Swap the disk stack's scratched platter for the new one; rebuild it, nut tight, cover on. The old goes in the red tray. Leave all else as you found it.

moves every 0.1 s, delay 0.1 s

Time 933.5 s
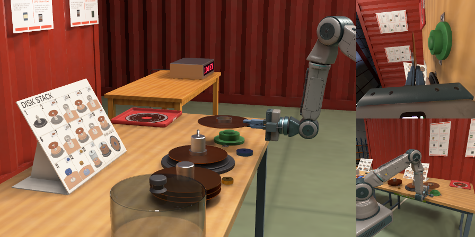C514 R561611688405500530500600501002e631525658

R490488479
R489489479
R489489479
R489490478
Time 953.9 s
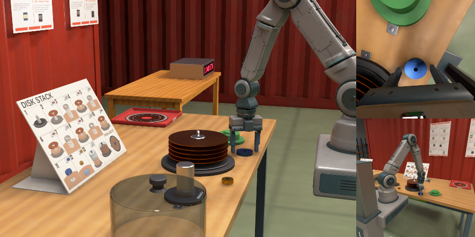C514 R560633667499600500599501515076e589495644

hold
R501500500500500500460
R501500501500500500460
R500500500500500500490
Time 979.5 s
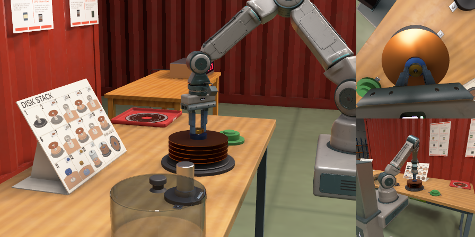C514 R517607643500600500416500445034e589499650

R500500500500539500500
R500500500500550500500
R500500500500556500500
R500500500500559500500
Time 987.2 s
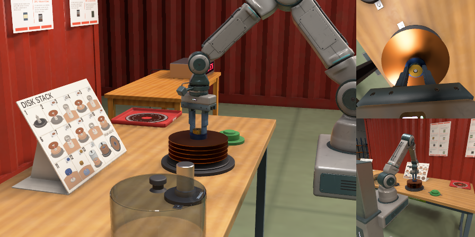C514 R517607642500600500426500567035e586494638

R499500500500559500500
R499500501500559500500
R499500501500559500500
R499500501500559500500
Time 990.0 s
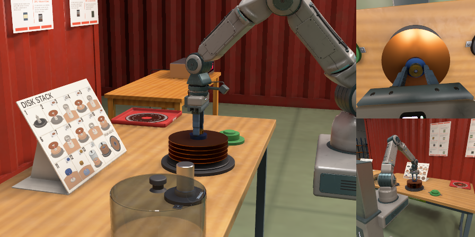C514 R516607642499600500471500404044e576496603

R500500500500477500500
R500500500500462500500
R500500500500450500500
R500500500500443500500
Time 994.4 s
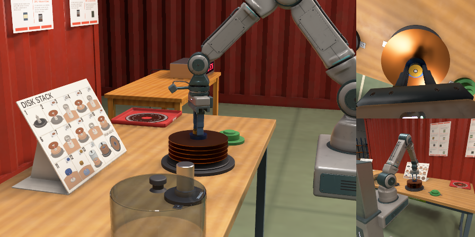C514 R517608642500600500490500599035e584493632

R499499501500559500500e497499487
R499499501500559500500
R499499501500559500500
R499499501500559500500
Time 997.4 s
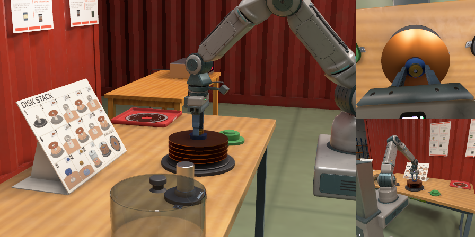C514 R516608642499600500472500404048e575496602

R500500501
hold
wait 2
R500486500
R500472498500498500500
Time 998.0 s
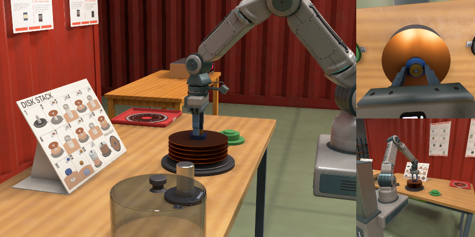C514 R516608642499600500472500404048e575497602

R499465490501491500500
R497468480503482500500
R494471470504473500500
R492472463504467500528
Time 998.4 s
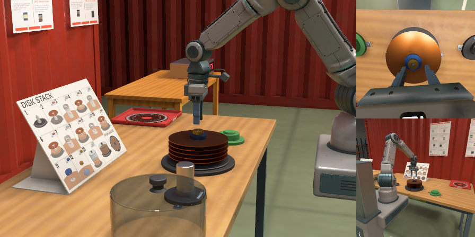C514 R516596639499600502484502401048e582492600

R492472460505465500500
R491473459505464501500
R492473460505464501500
R492473461505464501500
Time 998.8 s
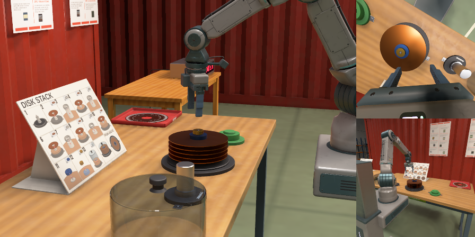C514 R512584623496600508532509406076e591487596

R491474460505465500500
R492477460505465500500
R491481460505465501500
R492485460505464501500
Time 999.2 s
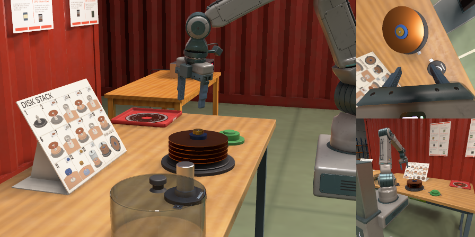C514 R509573607490599512574515434076e597484594

R491489459505464500500
R491492459505465500500
R491495459504465501500
R492497459504464501500
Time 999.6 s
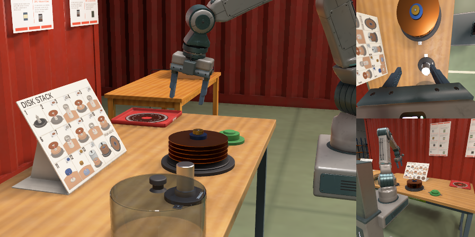C514 R505568590483598513596519480076e598484591

R491500459505464501500
R491502458505464501500
R492505458505465501500
R492506458505465501500
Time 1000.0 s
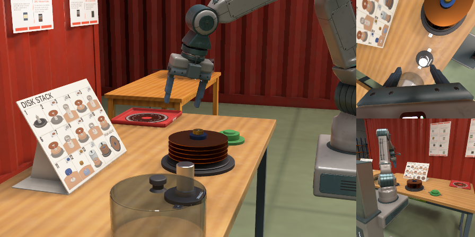C514 R501568573477597509593519531076e596485589

R492508458505464500500
R492509458505464500500
R492511459504464501500
R492512459504464501500
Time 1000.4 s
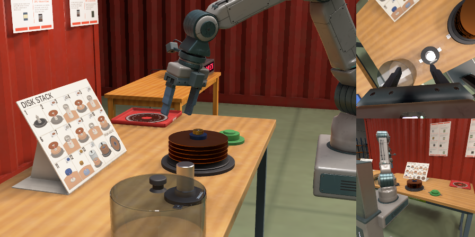C514 R498571556473596504566516574076e592489585

R492514458505465501500
R493516458505465501500
R493517458505464501500
R493517459504464501500
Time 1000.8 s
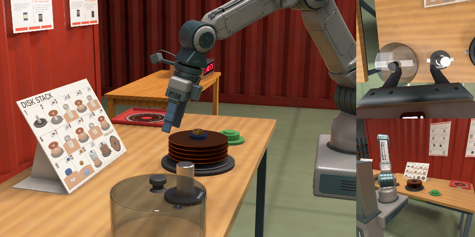C514 R494577538472596496521510597076e584494581

R493518459504465501500
R494518461504467501500
R495516466504471501500
R496513473503477500500
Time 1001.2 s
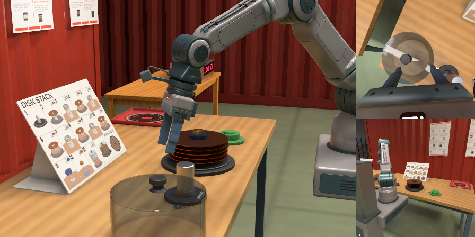C514 R491584522475596489472503596076e575503577

R498507484502486500500
hold
R500499500
hold
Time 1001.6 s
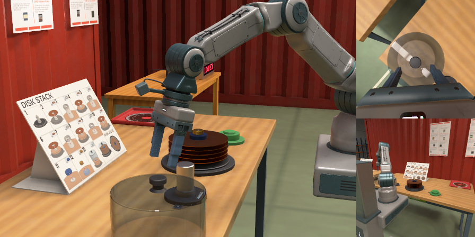C514 R490588514478597488451500587076e571509574

R499502500
R497510499
R495519498
R493525497
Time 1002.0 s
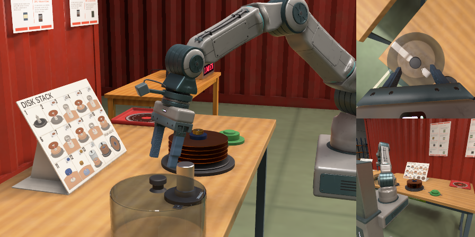C514 R490589514477597487451500587076e570510574

R493526496499500501482
R494524497
R495521498
R497513499
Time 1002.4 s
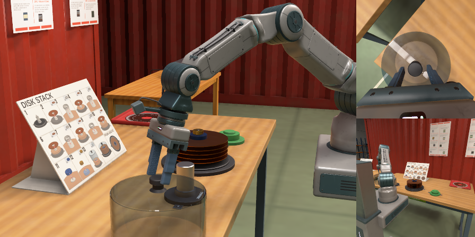C514 R487599513477596487451500587058e567515572

hold
hold
R500499500500501500460
R500500500500501500460
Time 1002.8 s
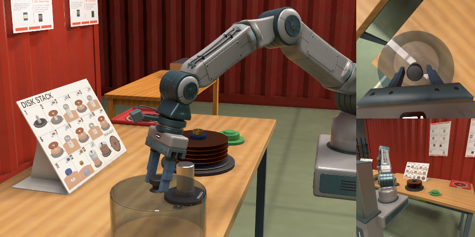C514 R486603512476596487451500587058e566517571

R500500500500500500460
hold
hold
hold
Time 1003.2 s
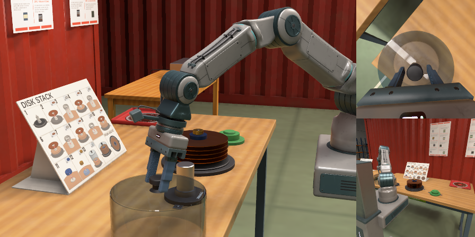C514 R486603512476596487452500588058e566517571

R500500501501500500461
hold
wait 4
R500486500
R500470500
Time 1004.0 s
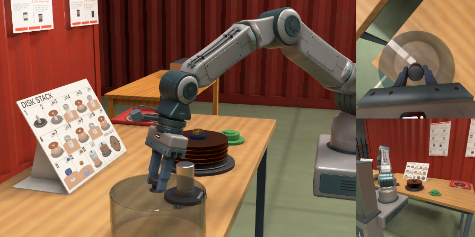C514 R486603512477596487451500587039e566517571

R500451500
R501442501
R501439502
R500443504499501500500
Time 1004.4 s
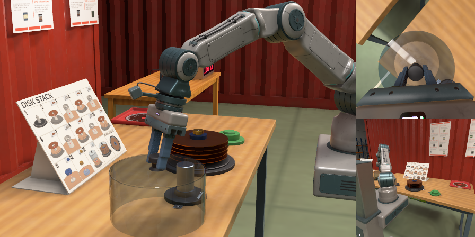C514 R486587512477596488452500587039e569513572

R500455513499502500500
R499468525500504500500
R498482542500507500500
R498491554500509500500
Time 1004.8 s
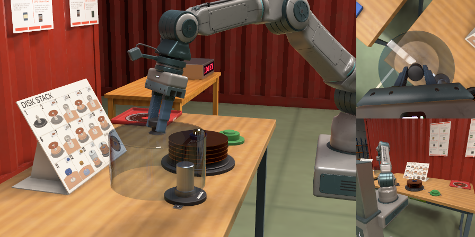C514 R486568517477596488454500589039e572507575

R498497561500509500500
R498497561500509500500
R499498560500510500500
R500497560501510500500
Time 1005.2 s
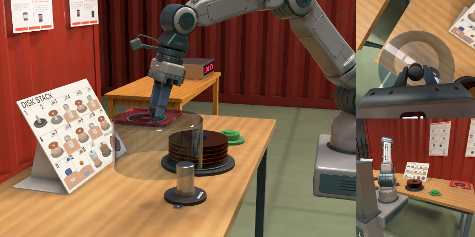C514 R485566540475596490466501594039e577498587

R502497560501510500500
R504497559500510500500
R506498559500510500500
R509498560500510500500
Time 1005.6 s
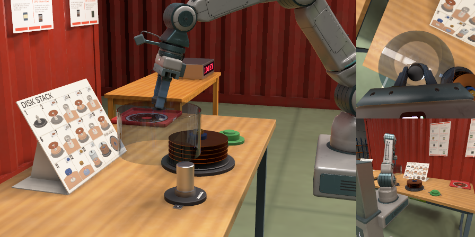C514 R486566565474596494479500598039e583491597

R512498559500510500500
R515497559500510500500
R518497559501511499500
R520498558501511499500
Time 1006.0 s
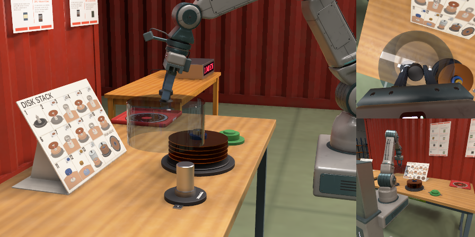C514 R491566589473596497494501600039e590486605

R523498555500510500500
R525497554500510500500
R527497554500510500500
R528498554500510500500
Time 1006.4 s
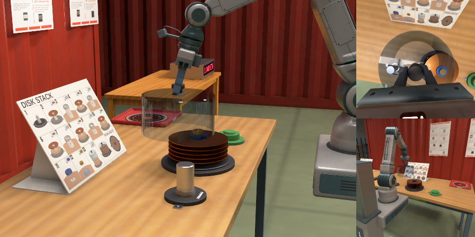C514 R500565612473596502509501600039e600482610

R528498553500510500500
R527499551501510500500
R522507542501508499500
R516516532500506499500
